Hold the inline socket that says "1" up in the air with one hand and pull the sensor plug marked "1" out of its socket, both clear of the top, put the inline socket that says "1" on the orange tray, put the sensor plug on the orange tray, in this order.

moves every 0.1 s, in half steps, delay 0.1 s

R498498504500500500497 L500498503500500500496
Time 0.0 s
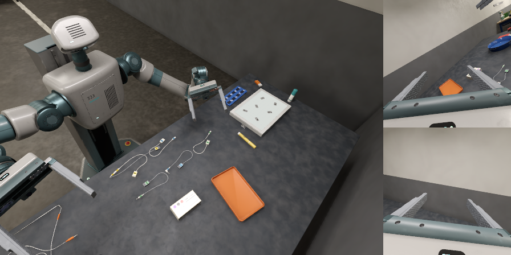C550 R449612277587507451450503413128e308629308 L533658400515507401407536488128e516724512

R497502505503500500500 L493500498503500500500
R492510509505500503492 L482500491507502499488
R483526514514498507500 L462504479517504499500
R474544522522496511491 L438508466530508499489
R466558528529496513500 L419512456538510499500
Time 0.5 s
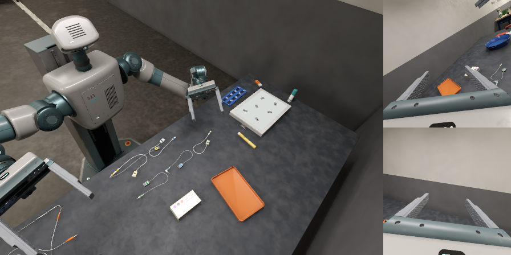C550 R448615278587511451451506413108e308629308 L530659398514512402407536491103e518722511

R463568533533496514491e478532502 L405516449546512499490
R463574536535496517500e480538498 L400520448548512499500
R463574536535494517492e486544496 L395524449550512498489
R461576535537494519500e489548493 L392528452550512498500
R460574536537494519491e491552492 L391532453550512498489
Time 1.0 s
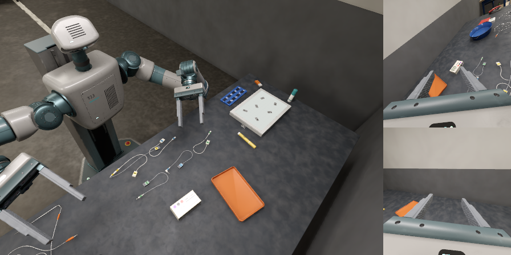C550 R441629284586530459452521415091e303637308 L511663387507542409408537510082e529704496

R459576539537494519500e494550492 L389536454548512499500
R461576540537494519491e487536500 L386540457548514499489e510396380
R459576539537496519500 L383542459548514499500e508374400
R459574539535496517491 L381546463550514498490e502368405
R459574539535496517500 L381552466550512498500e489372400
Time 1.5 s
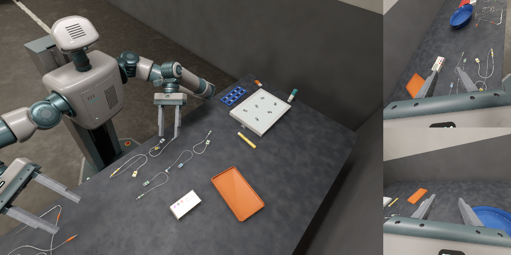C550 R433644291582549472451536421064e301646308 L488671377500569428410531530050e533684471

R459574539537494516492 L379558468548512499489e477382394
R460576536538494518500 L379562468548512499500e461408381
R460574536538494518491 L378564469546512499491e453414383
R460574536537496519500 L379568473546512499500e440432378
R460574536535496517491 L380570478543510498492e433454379
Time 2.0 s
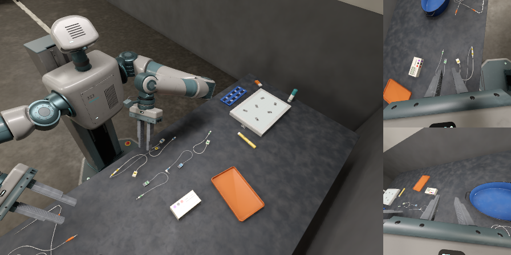C550 R425660298577563489449550430047e293641315 L464683370496589455414520546030e528661450

R461574538535496517500 L384574479541510500500e426480380
R461574538537494516491 L391580481538510499495e421506383
R461572538538494518500 L402588482534510500500e426524398
R461574538537494519495 L413594486528508500500e435534416
R464568535532496517500e498504501 L430596488523506499500e446530435
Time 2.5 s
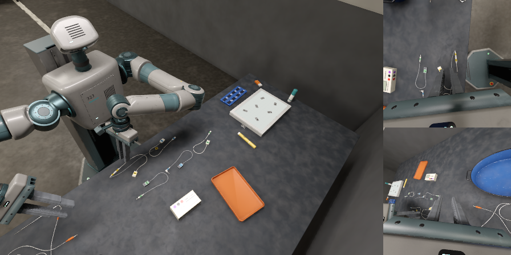C550 R418675304569572509445560442024e290641318 L442699366495598482417506556017e514656426

R469560531530496514500e500506500 L447590492516504500497e459532454
R474548525523496512500e500512497 L462574495510504500500
R481534518518498509500 L476554496506502501500
R487520513 L486534499
R493510511505500503497
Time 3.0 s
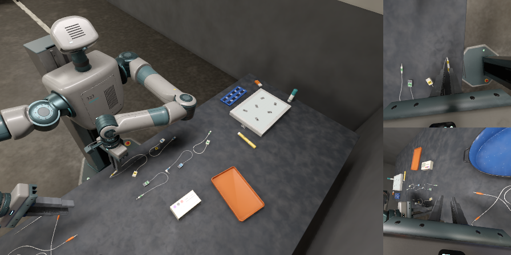C550 R412686309562575524441565452024e290641319 L433715364495600492419500558014e505662417

R497502505
L498500504500500500500
L500498503
hold
hold
hold
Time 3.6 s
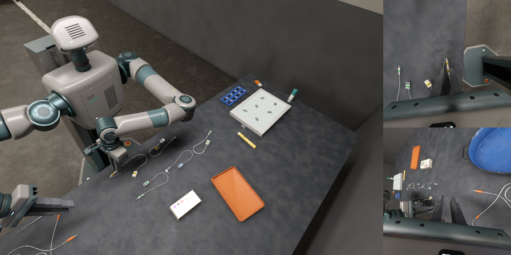C550 R412687310561575525440565453021e290641319 L433717364495600493419500558014e505664416

hold
hold
R499496506
L498496504
hold
R498496504
hold
L500498503
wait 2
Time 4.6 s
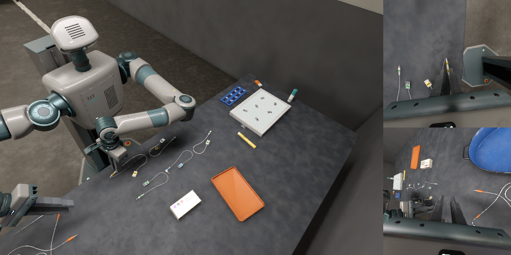C550 R412687310561575525440565453021e289641319 L433716364495600493419500558014e505663416

L500502503
L498506504
L497510505
L495512504
L495514504
L495514504
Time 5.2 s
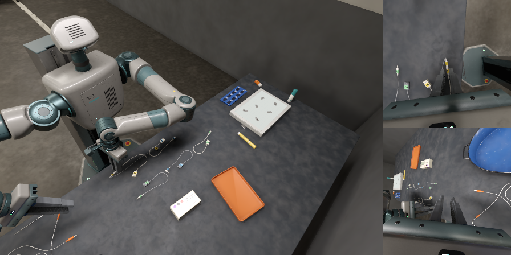C550 R412687310561575525440565453021e289641319 L432718364495600493419500558014e505664416

L497514503
L500514503
L500514503
L500514503
L500514503
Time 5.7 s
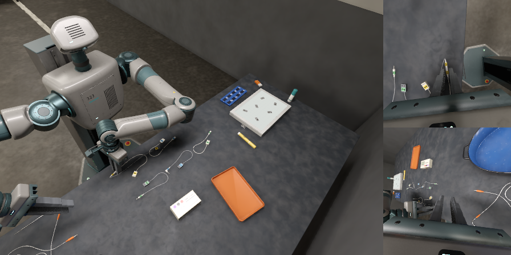C550 R412687310561575525440565453021e289641319 L432721364495600493419500558014e505666416

L500498503
hold
hold
hold
hold
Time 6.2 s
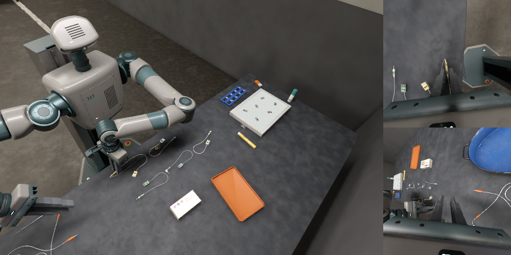C550 R412687310561575525440565453021e289641319 L432721364495600493419500558014e505666416

hold
L500498503500500500485
hold
hold
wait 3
R506490511 L503486503500498503500
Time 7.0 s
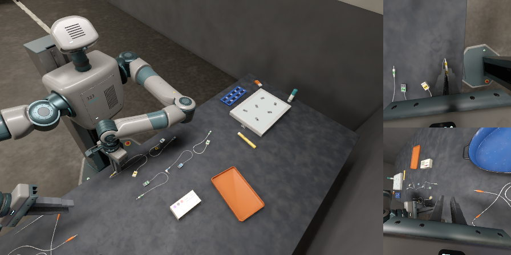C550 R412687310561575525440565453021e289641319 L432721364495600493419500558007e505666416

R517482520 L505470506499494506500
R536466537 L513440510499484511500
R552452553501500502500 L520416515500478516500
R565440566 L529400520500470518500
R570434572503498500500 L535398523499466521500
